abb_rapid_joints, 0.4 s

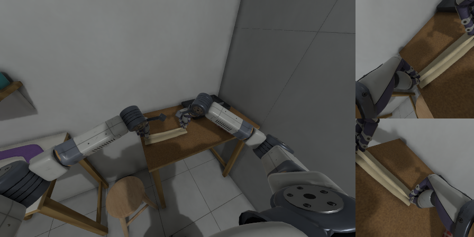R joints 42 49 -34 111 46 -82 31, 572 -263 62, 0 0 -100, 99 14 0, 0, tips 15 38 125, 22 49 125, 4 48 126, -12 47 121, -28 49 109. L joints 74 13 -77 93 41 -83 64, 584 -58 63, 0 -1 -100, -98 21 0, 0, tips 14 -38 125, 21 -49 125, 3 -47 125, -13 -47 122, -28 -49 109. Torso joints 518. Camera 128 -34 520, 71 -31 -63, -40 -92 0
T_ROB_R: MoveAbsJ [41.8,49.3,-33.9,110.8,46.5,-81.7,31.0], vmax, fine, tool0;
T_ROB_R: g_MoveTo 0.0;
T_ROB_R: Set_thumb [14.8,37.7,125.4];
T_ROB_R: Set_index [22.2,49.0,125.3];
T_ROB_R: Set_middle [4.2,47.8,125.8];
T_ROB_R: Set_ring [-12.4,46.8,121.4];
T_ROB_R: Set_little [-27.8,49.2,109.3];
T_ROB_L: MoveAbsJ [74.0,13.0,-77.3,92.8,41.5,-82.9,64.3], vmax, fine, tool0;
T_ROB_L: g_MoveTo 0.0;
T_ROB_L: Set_thumb [14.4,-37.7,125.4];
T_ROB_L: Set_index [21.3,-48.9,125.2];
T_ROB_L: Set_middle [3.0,-46.8,125.1];
T_ROB_L: Set_ring [-12.6,-47.3,121.9];
T_ROB_L: Set_little [-27.8,-49.3,109.5];
Set_torso [517.9];

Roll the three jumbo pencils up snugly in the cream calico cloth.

T_ROB_R: MoveAbsJ [34.8,52.6,-33.3,116.3,44.5,-78.5,34.1], vmax, fine, tool0;
T_ROB_R: Set_thumb [16.6,59.9,117.0];
T_ROB_R: Set_index [19.9,37.4,120.7];
T_ROB_R: Set_middle [4.5,42.5,123.3];
T_ROB_R: Set_ring [-12.4,47.0,121.1];
T_ROB_R: Set_little [-27.7,49.2,109.3];
T_ROB_L: MoveAbsJ [70.4,14.4,-79.3,98.4,37.8,-84.0,68.5], vmax, fine, tool0;
T_ROB_L: Set_thumb [16.5,-58.8,117.6];
T_ROB_L: Set_index [19.4,-39.2,121.3];
T_ROB_L: Set_middle [4.0,-42.2,122.6];
T_ROB_L: Set_ring [-12.6,-48.0,121.9];
T_ROB_L: Set_little [-27.7,-49.2,109.5];
